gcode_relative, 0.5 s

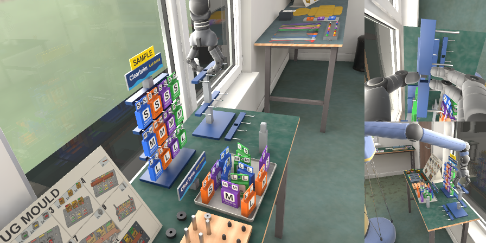R 966 -445 251, -2 1 -100, -98 -17 2, 20, tips 0 -23 158, 15 20 160, -15 19 160. Base. Camera 325 494 692, 57 -65 -50, -80 -59 -13

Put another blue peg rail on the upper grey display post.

G91 G1 X0.1 Y0.6 Z-13.2 A0.0 B0.0 C0.0 S5.4
